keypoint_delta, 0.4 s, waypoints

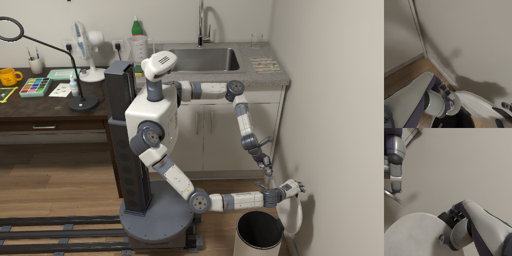R 497 1173 1096, 52 79 32, 64 -61 46, 39, tips 15 19 125, 21 74 125, 4 73 125, -12 74 122, -28 77 109. L 410 1170 1229, 37 72 -59, -38 -46 -80, 4, tips 15 -34 124, 15 -63 125, 6 -45 63, -10 -43 56, -22 -42 50. Base. Camera 1766, 0 58 81, 100 1 0

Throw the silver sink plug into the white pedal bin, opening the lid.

R500501500505497502499502498t497504500i500500500m500499499r500500500l500500500 L493584448460494482463491470t502481493i503519493m500500500r500500500l500500500 B500500500
